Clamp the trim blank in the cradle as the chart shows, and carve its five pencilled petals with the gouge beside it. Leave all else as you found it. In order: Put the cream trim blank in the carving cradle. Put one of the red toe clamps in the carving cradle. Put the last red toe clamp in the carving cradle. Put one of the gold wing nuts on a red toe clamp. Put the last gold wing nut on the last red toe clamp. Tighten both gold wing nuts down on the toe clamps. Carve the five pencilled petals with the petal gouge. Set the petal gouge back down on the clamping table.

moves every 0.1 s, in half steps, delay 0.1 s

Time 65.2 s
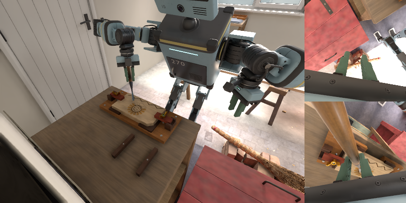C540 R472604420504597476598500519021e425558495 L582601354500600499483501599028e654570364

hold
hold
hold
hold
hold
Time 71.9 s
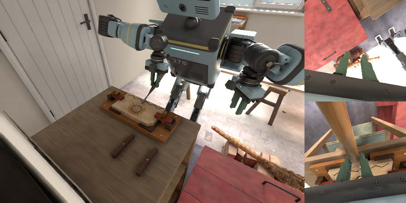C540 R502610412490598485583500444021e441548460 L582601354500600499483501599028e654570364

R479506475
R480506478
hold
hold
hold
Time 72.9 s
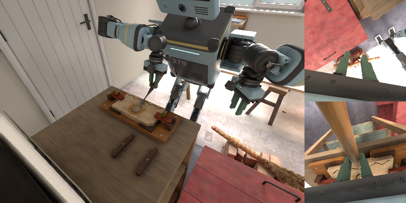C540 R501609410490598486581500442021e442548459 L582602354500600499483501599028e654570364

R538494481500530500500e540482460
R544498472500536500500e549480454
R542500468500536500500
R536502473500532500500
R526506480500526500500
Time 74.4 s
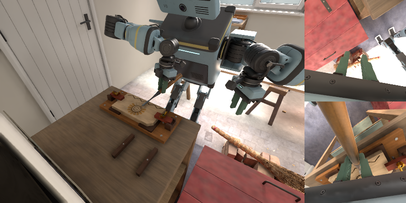C540 R510610400487599491555500417021e453546447 L582601354500600499483501599028e654570364

R479508488
R482508491
hold
hold
R490504494
R496502497501502502500
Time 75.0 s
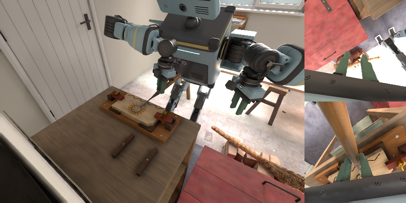C540 R509610400486599491555500416021e453547447 L582601354500600499483501599028e654570364

R504496500
R513492503500504500500
R520490490500512500500
R524492477500522500500
R525496465500530500500e540490473
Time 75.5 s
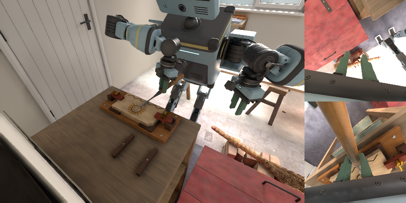C540 R513608398485599493547501412021e457545444 L582601354500600499483501599028e654570364

R525498461500534500500
R524500459500534500500
R523502462499532498500
R516508474499522498500
R507510488500512500500
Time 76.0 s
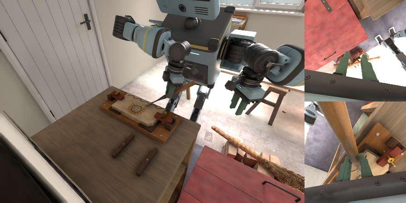C540 R519609388484599498520501402021e468545437 L582602354500600499483501599028e654570364

R497512495
R493510499
R488506499
R479504499
R474504497
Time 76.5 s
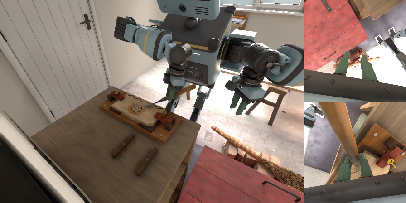C540 R519610388485599498518501402021e467546437 L582602354500600499483501599028e654570364

R470506497
R464508495
R464508495
R467508496
R469508495
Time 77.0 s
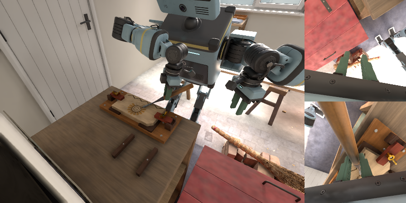C540 R515610387486599498519500402021e464547438 L582602354500600499483501599028e654570364

hold
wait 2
R483506497
R487504497
R495500498
R502494499500502500500
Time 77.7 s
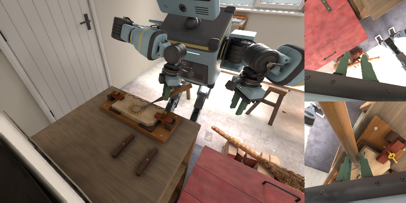C540 R515610387486599498518501402021e464547438 L582602354500600499483501599028e654570364

R506484499498506501500
R506474499499514503500
R502472499502532504500
R492474497503552505500
R480480496504572507500e520478499
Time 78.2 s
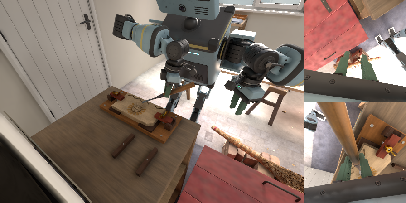C540 R515604387483599503494502400021e468544438 L582602354500600499483501599028e654570364

R473484495504586507500e518480500
R468488494504592507500
R465490493504594509500
R464494491506594508500
R464496491507594505500
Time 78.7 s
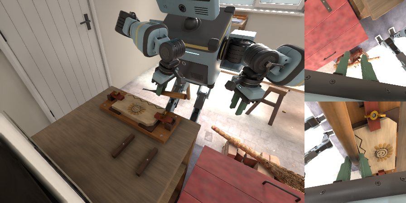C540 R507601385486597521422502438021e471541437 L582602354500600499483501599028e654570364

R462500490508594503500
R460502486507594501500e491508500
R459504485509592500500
R455506482509592500500
R452512479508594498500
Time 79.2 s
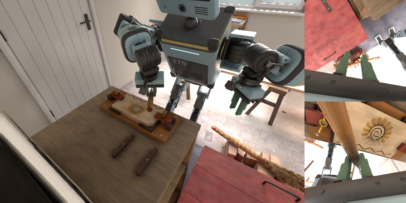C540 R496601381510594533402503520021e468545437 L582602354500600499483501599028e654570364

R450512476505594497500
R447516475506594495500
R444518472504594494500
R440522469503594492500
R434524466501594493500e455510531
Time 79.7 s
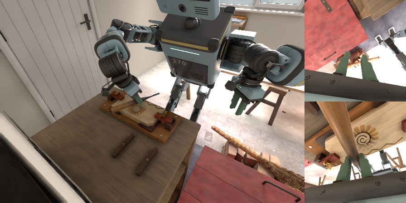C540 R482606374538591516453504588021e457551442 L582602354500600499483501599028e654570364

R429530464501594493500
R425532461498592492500
R417538458498592492500
R412540457496588493500
R416542461496576496500
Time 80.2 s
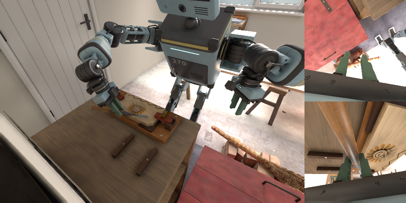C540 R460615363544588479536504593021e446556450 L582602354500600499483501599028e654570364

R426538467496560496500
R446526477497540499500
R469516486498522501500
R486506494
R495502498500502500500
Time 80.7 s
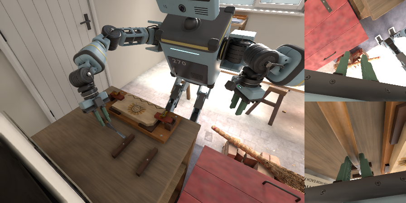C540 R448621357536586464565505576021e444560451 L582602354500600499483501599028e654570364

R500500500
hold
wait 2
B504500500
B515498500
B530496499
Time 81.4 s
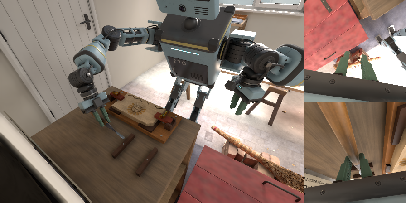C540 R448621356536586463565505576021e443560449 L581601353500600499483501599028e653570362

R496506496 B544494499
R496506496502500499500 B554494499
B557493499
B554493499
B546494500
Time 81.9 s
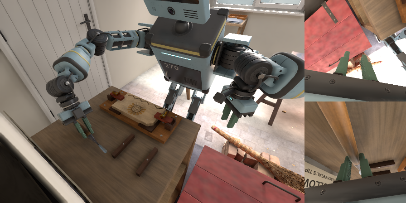C540 R430622337536586464565505576021e424560429 L563602334500600499484501599028e634570341

B534496500
B518498500
hold
hold
hold
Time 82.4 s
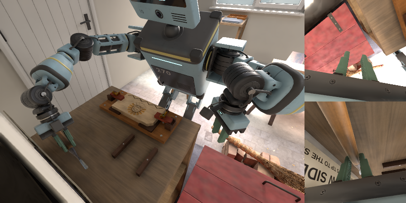C540 R421622328536586464565505576021e418560422 L555602324500600499484501599028e628570334

hold
hold
hold
hold
hold
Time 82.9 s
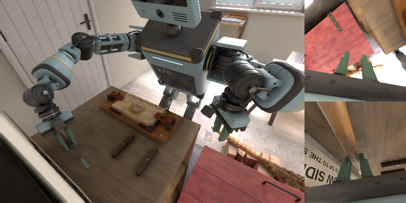C540 R422621328536586464565505576021e418560422 L555602325500600499484501599028e628570334

hold
R500506500
R498514501
R498524501
R498528501
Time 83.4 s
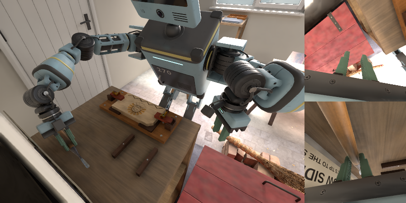C540 R422623328536586464565505576021e418562422 L555602325500600499484501599028e628570334

R499526503
R500520500
R500514500
R500508500499500498519
hold
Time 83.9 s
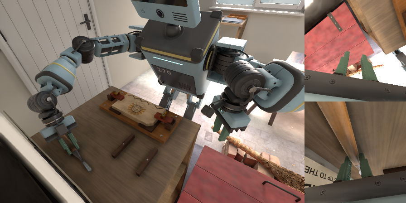C540 R421629328536586464565505576021e418564422 L555602325500600499484501599028e628570334

hold
hold
hold
hold
R501494502
R499486503
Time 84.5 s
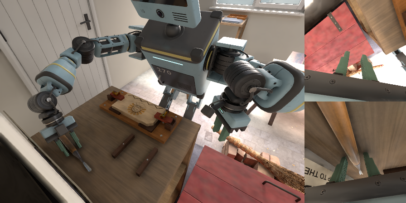C540 R421629329536586464565504576040e418564422 L555602325500600499484501599028e628570334

R496472504500502500503
R495460509500502500504
R496448520
R502440530
R507434546
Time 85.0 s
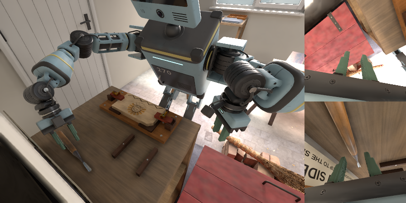C540 R421617333536586463566505575044e415556428 L555602325500600499484501599028e628570334

R511430555500500500504
R514428560
R516430559e478462569
R514436556e475484563
R510444548502498499503e482490554
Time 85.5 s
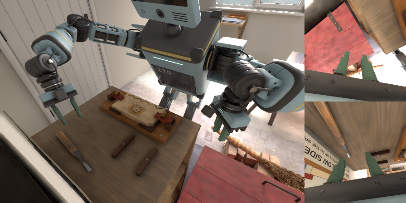C540 R424599348535586463566505575048e408545445 L555602325500600499484501599028e628570334

R507460537e492486538
R506474522
R504488509499500498500
hold
R498500501500500500500
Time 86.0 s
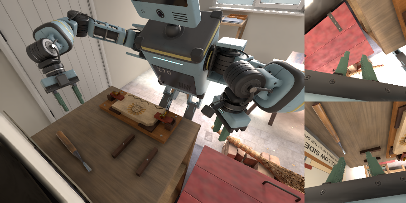C540 R425593354536586463566505575051e407542451 L555602325500600499484501599028e628570334

R500500500
hold
hold
hold
hold
hold
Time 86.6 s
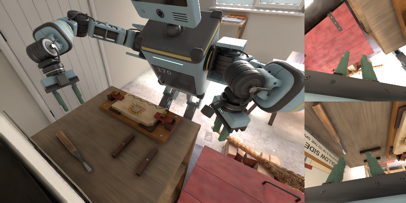C540 R425593354536586463566505575051e407542451 L555602325500600499484501599028e628570334

hold
hold
hold
hold
hold
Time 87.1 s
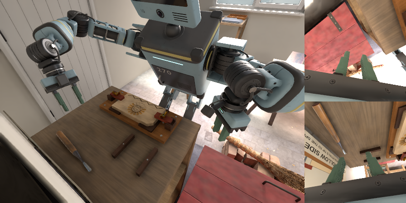C540 R425593354536586463566505575051e407542451 L555602325500600499484501599028e628570334

done
